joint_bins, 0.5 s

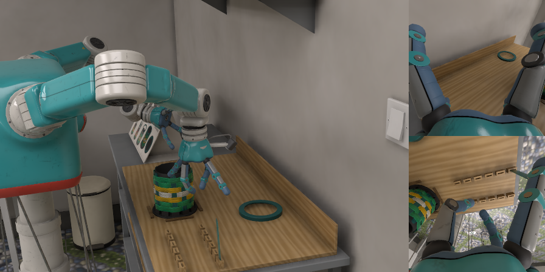R joints 101 87 -108 122 -81 67 22, 378 -357 990, 1 0 -100, -89 -45 -1, 17, tips 0 -15 123, 97 0 108, 0 16 123, -96 0 109. L joints 83 65 -113 118 -58 -40 -80, 510 141 1012, 70 -70 -14, -43 -57 70, 126, tips 0 94 109, 92 0 111, 0 -94 110, -95 0 109. Torso joints 473. Base. Camera -1 -1533 1492, 31 91 -29, 94 -34 -4

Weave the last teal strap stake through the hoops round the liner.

112 162 125 94 133 128 157 35 128 128 128 128 128 128 128 128 128 128 128 128 128 128 128 128 128 128 128 255 128 128 128 128 128 128 128 128 128 128 128 128 128 128 128 128
